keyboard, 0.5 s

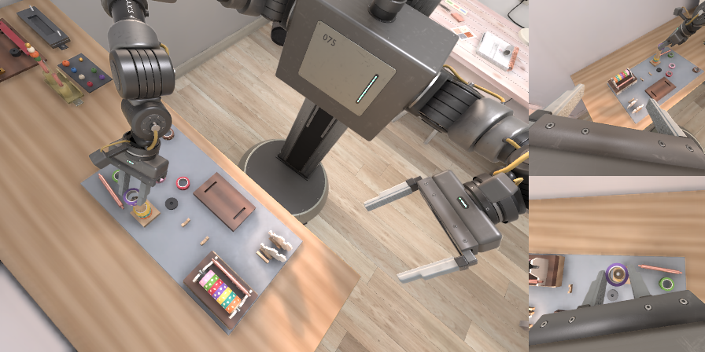R -195 610 213, -24 85 -46, -89 -1 45, 37. L 261 371 85, -72 64 -26, -11 27 96, 110. Camera 1566, 16 89 42, 98 -18 0

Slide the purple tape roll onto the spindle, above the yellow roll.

R> a1 f67 s1 x3
